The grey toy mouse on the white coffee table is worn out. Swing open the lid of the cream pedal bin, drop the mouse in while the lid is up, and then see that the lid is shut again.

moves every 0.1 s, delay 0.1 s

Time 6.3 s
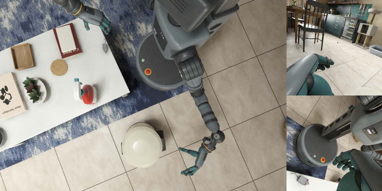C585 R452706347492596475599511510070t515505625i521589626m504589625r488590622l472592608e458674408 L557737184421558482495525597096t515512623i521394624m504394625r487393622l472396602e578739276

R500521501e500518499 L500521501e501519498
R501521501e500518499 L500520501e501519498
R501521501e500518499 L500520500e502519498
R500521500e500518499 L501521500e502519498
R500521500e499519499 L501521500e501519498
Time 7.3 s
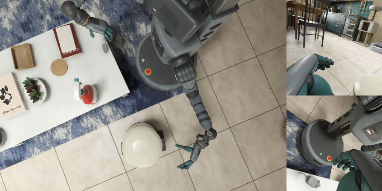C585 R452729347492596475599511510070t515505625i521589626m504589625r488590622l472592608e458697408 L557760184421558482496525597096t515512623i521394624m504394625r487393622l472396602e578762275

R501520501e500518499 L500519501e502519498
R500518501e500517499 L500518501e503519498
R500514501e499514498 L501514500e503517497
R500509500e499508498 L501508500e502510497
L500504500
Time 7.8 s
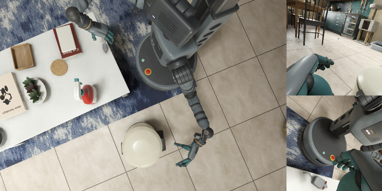C585 R452738347492597475599511510070t515505625i521589626m504589625r488590622l472592608e458707408 L557770184421558482496525597096t515512623i521394624m504394625r487393622l472396602e579773275

hold
R501502501
hold
hold
R500506500m500498500r500498500l500496501 L499502500
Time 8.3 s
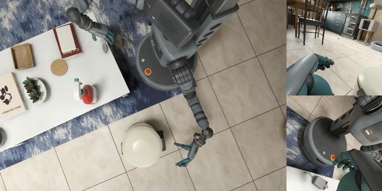C585 R452739347492597475599511510070t515505625i521589626m504589625r488590622l472592608e458708408 L557770184421558481496525597096t515512623i521394624m504394625r487393622l472396602e578774275

R499512498t500503500i500497500m500495500r500495500l500493501 L498503500
R499520496 L496505499
R498527494m500495500r500495500l500495500 L493507499
R498531493t500503500i500497500m500495500r500495500l500496500 L489508498
R498530494500501500500t500503500m500495500r500495500l500496500 L487510497
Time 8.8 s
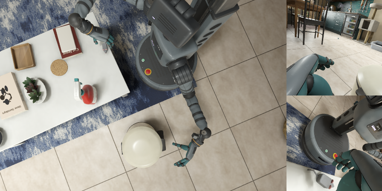C585 R451749345492597475599511510063t515507625i521586626m504584625r488584622l473583609e457711407 L554773183421558482496525597096t515512623i521394624m504394625r487393622l472396602e577774275

R499522496t500503500i500497500m500495500r500495500l500496500 L485511497
R500514498t500503500i500497500m500495500r500495500l500496500 L484512497
R500507499t500504500i500496500m500495500r500495500l500496500 L485511496
Rt500504500m500495500r500495500l500496500 L486510497
Rt500504500i500496500m500495500r500495500l500496500 L488508498
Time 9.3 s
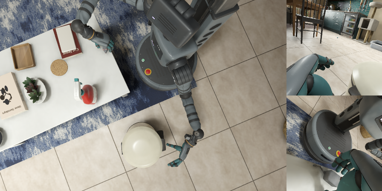C585 R451757343492597475599511509052t515512625i521581626m504576625r488577622l472577609e457716406 L545778181421558482496525597096t515512623i521394624m504394625r487393622l472396602e572776275

Rt500504500i500495500m500495500r500495500l500496500 L491506498
Rt500505500i500494500m500495500r500495500l500496500 L494504498
Rt500505500i500494500m500495500r500495500l500495500 L497503499
R500501501t500505500i500493500m500495500r500495500l500495500
Rt500505500i500493500m500495500r500495500l500495500 L499501501
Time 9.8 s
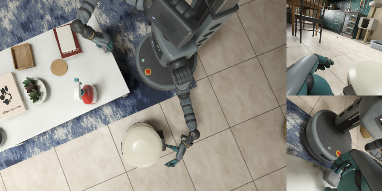C585 R451757343492597475599511509037t515519625i521574626m504568625r488569622l472570609e457715406 L541780180421558481495525597096t515512623i521394624m504394625r487393622l472396602e570777275

Rt500506500i500493500m500495500r500495500l500495500
Rt500506500i500498500m500495500r500495500l500495500
Rt500506500i500498499m500495500r500495500l500494500 L501500500
Rt500502500i500495499m500499500r500495500
Rt500508498i500491498m500498499
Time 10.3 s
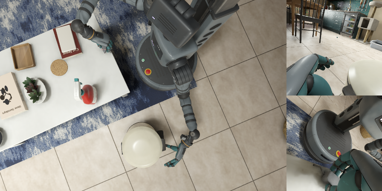C585 R451757343492597475599510509027t516525625i521570626m504563626r488560622l472561609e457715406 L541780180421558481495525597096t515512623i521394624m504394625r487393622l472396602e569777275

Rt500510497i500490498m500497498
Ri500491498
Ri500491498m500495498r500498499 L500501500
Rt499506499i500490498r500497499
Rt499507498m501494497
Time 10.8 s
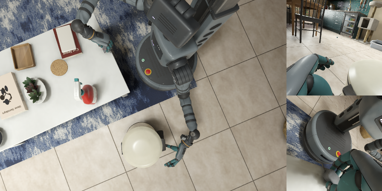C585 R451757343492597475599510509020t517529624i521566625m504563626r487559622l472560609e457715406 L541780180421558481495525597096t515512623i521394624m504394625r487393622l472396602e569777275

Rt499510498i499491498m501493497r500497499l500499500 L501501501
Rt499513496
Rt500515496e499493500
Rt500516495i500493498m500494498l500499500e500486501 Le501500498
Re501482501
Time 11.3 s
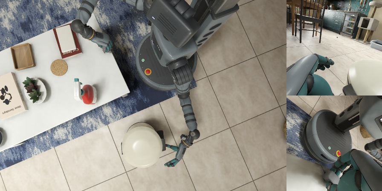C585 R450757343492597475599511509018t516530624i521563625m504561625r487557621l472560609e457715406 L541781180421558481495525597096t515512623i521394624m504394625r487393622l472396602e569777275

Re501480500
Rt500513496i500492498r501498499e501481499
Re502480499
Re502480498 L500501500
Re502480497
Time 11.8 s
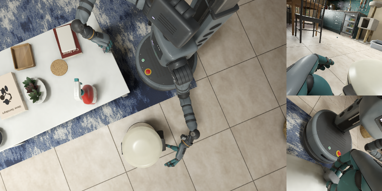C585 R450757343492597475599511509016t516531623i521563625m504561625r488557621l472559609e457705406 L542781180421558481495525597096t515512623i521394624m504394625r487393622l472396602e569777275

Re503480497
R501500500499500500500e503482496 L500500500
R500499501498500499500e503489500 L498495500500501499500
R500496501496499497500 L496488499499502498500
R501493501494499495500 L494478499498504496500
